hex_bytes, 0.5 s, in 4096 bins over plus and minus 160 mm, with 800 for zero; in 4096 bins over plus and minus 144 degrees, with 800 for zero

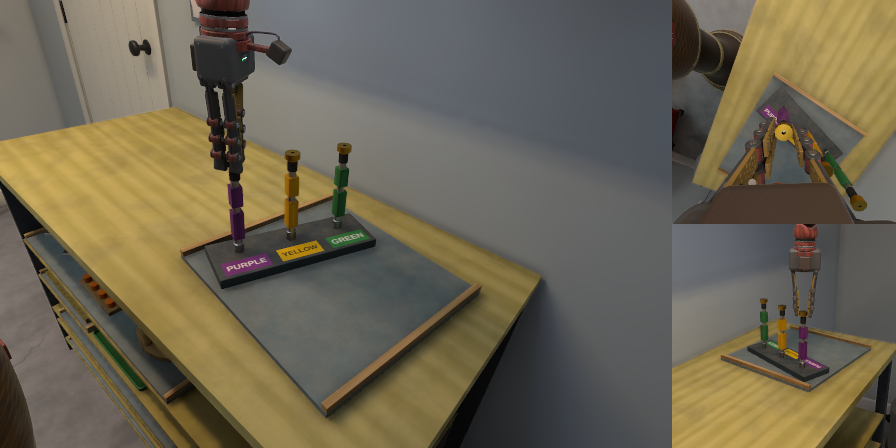R -146 273 605, 0 100 0, 21 0 98, 26. Base. Camera 496, 4 54 84, 100 -8 0

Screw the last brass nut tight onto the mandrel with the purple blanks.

7FF8047E98007FF932D3D800800800
